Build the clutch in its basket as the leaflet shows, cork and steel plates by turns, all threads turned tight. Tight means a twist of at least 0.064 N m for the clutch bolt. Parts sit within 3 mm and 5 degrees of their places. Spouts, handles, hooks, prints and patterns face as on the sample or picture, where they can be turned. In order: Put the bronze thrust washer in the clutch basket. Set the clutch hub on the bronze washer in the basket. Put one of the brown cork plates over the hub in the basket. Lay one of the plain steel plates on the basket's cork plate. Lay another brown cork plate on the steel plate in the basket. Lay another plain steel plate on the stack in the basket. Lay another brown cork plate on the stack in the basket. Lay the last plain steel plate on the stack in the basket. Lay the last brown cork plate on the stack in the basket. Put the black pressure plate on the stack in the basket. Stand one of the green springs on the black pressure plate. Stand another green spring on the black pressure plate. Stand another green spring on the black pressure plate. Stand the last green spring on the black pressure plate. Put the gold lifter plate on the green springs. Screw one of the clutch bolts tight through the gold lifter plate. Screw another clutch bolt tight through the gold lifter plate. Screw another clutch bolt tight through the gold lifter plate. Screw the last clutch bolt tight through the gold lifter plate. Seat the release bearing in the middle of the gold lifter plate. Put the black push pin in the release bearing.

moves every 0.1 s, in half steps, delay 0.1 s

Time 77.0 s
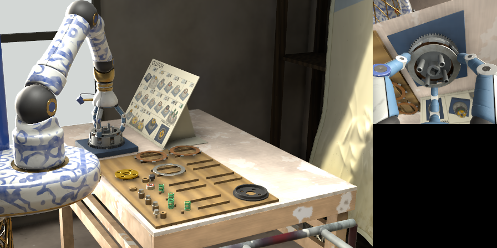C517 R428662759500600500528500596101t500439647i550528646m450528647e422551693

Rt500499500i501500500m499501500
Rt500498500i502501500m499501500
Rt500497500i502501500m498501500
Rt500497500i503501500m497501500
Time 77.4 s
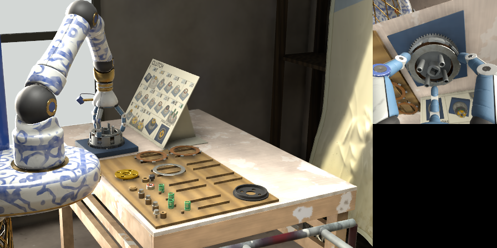C517 R428662759500600500528500596104t500438647i552529647m449529647e422551693

Ri502501500m497501500
Rt500499500i502502500m497502500
Rt500501500
hold
Rm500501500
Rt500501500
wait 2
R500488500
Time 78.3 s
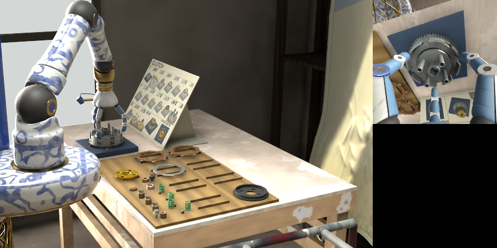C517 R428662759500600500528500596110t500437647i555531647m446531647e422551693

R502472499
R509454495
R523446493t500497500i503502500m497502500
R552458486500498500500t500492500i507504500m493504500
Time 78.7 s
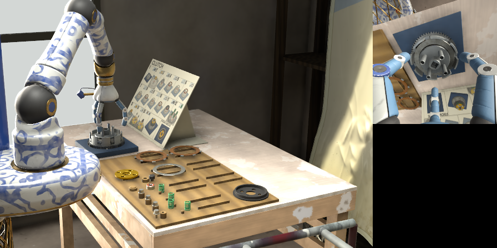C517 R430655759500600500528500596110t500437647i555531647m446531647e422548691

R580478480500494500500t500493500i506504500
R599494477500494500500
R605500475500496500500
R605504473500496500500
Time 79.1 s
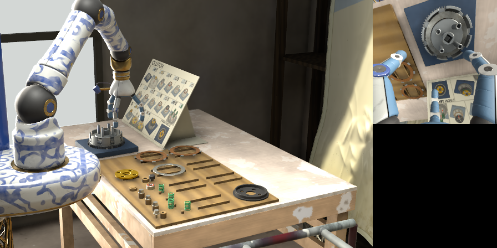C517 R447651755500600501525499597124t500430647i561535647m439535647e428547686

R605506473500494500500
R605506475500494500500
R605508475500496500500
R605508473499496498500
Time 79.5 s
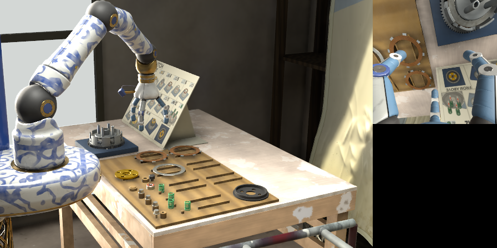C517 R470652749499600501521499598125t500429647i561535647m439535647e438550683

R603508473499494498500
R599510475499494498500
R591514477502496499500
R570522483502496499500
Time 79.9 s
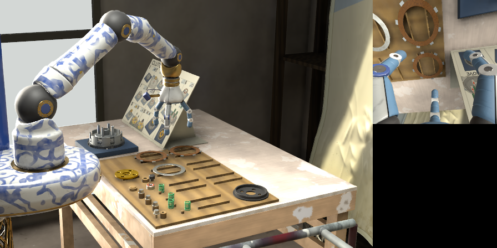C517 R491654743500600500517500599125t500429647i561535647m439535647e449557681

R548534488
R529546493
R516550497499500498500
R506542500
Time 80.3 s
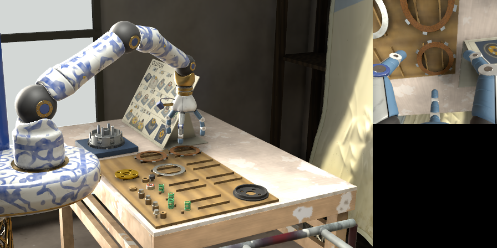C517 R501662741499600501516499599125t500429647i561535647m439535647e455565681

R500532500
R498516501
R498506501
hold
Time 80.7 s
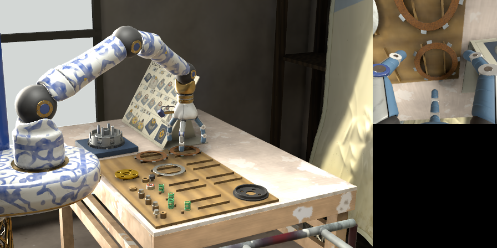C517 R501668741500600501516499599125t500429647i561535647m439535647e456569683

hold
hold
R499506498
R499516498
R499526498
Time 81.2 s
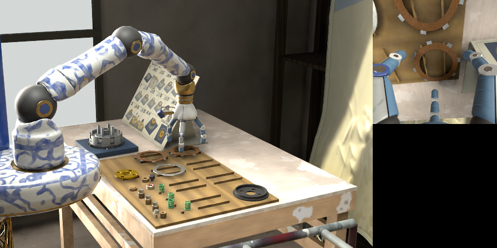C517 R501669741500600501516499599125t500429647i561535647m439535647e456569683

R500530500
R500526500
R500520500
hold
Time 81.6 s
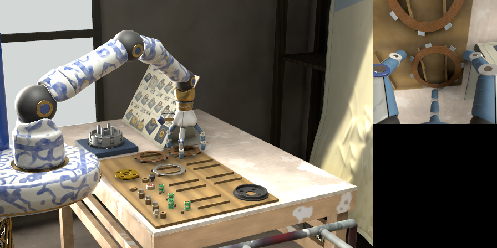C517 R501675741500600501516499599125t500429647i561535647m439535647e457572684

hold
Rt500504500i498499500m501499500
Rt500506500i496498500m503498500
R500500500
Ri496498500m503498500
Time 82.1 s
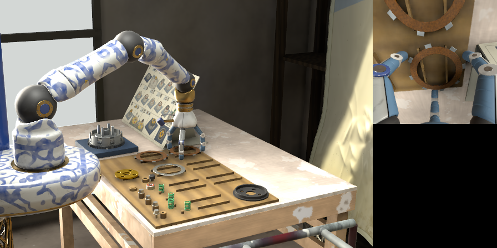C517 R501676741500600501516499599118t500434647i558534647m441534647e458573684

Ri496498500m503498500
Rt500501500i496498500m503498500
Rt500502500i496498500m504498500
Rt500503500i496497500
Rt500503500i496497500m504498500
Rt500499500i499499500m501500500
Rt500503501i494497501m506497501
hold
Rt500505500i493496500m507496500
Ri493496500
hold
Rm506497501
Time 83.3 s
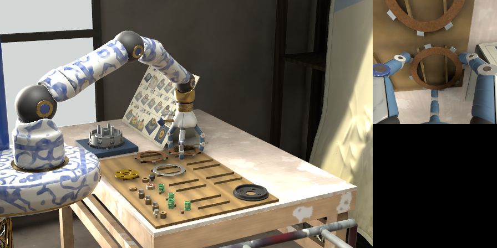C517 R501676741500600501516499599108t500437646i553530646m445531647e458573684

hold
R500498500
R500488500
R500472500
R499450498
R499434498
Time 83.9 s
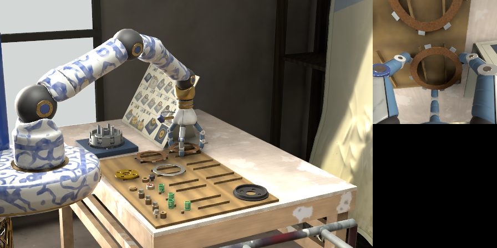C517 R501672741500600501516499599108t500437646i553530646m445531647e457571683

R498426501
R494424502
R480428504
R464436506
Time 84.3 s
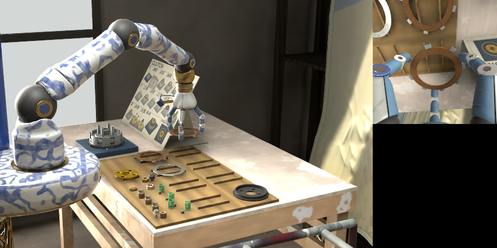C517 R500656741500600501516499599108t500437646i553530646m445531647e454564681

R438452515500504500500
R414470519498506501500
R398488522498506501500
R394500523
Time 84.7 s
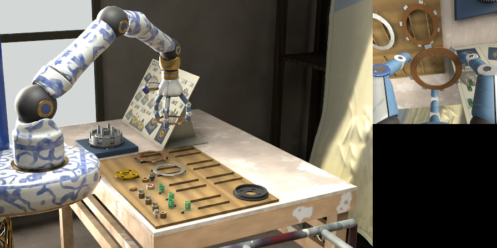C517 R485647745501600500518499598108t500437646i553530646m445531647e447554680

R394506523501504502500
R394510523501506502500
R394512523501506502500i493498501
R394514523500504500500
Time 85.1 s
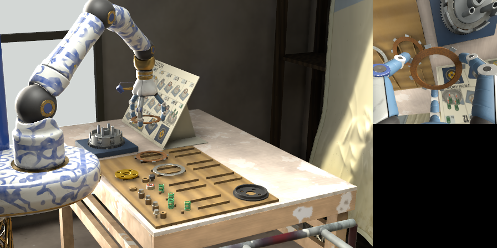C517 R463649750500600501522499598108t500437646i553530646m445531647e437548682

R394514521500504500500
R396514523498504501500
R402514523501506502500
R414516519
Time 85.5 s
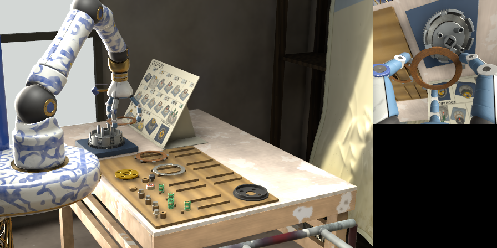C517 R440652755501600500525500597108t500438646i552531647m445531647e427546686

R437522513500502500500
R461530508
R480532504
R492526502501500502500
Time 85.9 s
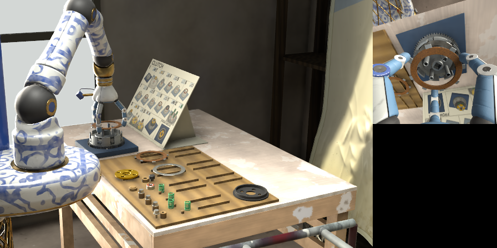C517 R428658757501600500527500596108t500438646i552531647m445531647e421547690

R498514501
hold
Ri494496500m507497500
hold
R500500500
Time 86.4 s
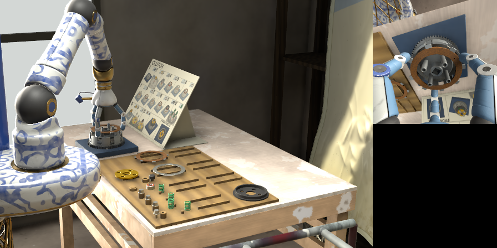C517 R428660758500600500527500596108t500438646i552531647m445531647e421549692

hold
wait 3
R500502500
R498504501
R500504500499500498500
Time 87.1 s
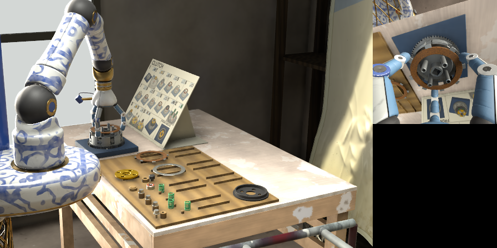C517 R428661758500600500527500596108t500437646i553530647m445531646e422549692

R500504500
R500506500
hold
hold
